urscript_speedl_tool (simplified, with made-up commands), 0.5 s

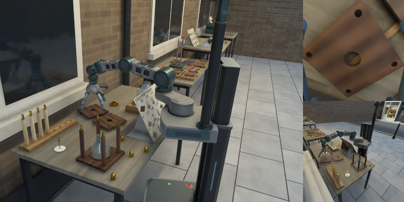R -387 754 1692, -2 100 1, -63 0 -77, 160, tips 0 -103 152, 102 0 152, 0 103 152, -103 0 153. Base. Camera 835, 2 39 92, 100 -6 0

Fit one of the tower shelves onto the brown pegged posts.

speedl(in_tool([-0.005, 0.002, 0.088, -0.01, -0.01, 0.18]), a=5)
rq_move(0)
set_thumb([0.000, 0.000, 0.000])
set_index([0.000, 0.000, 0.000])
set_middle([0.000, 0.000, 0.000])
set_ring([0.000, 0.000, 0.000])
set_base([0.000, 0.000, 0.000])
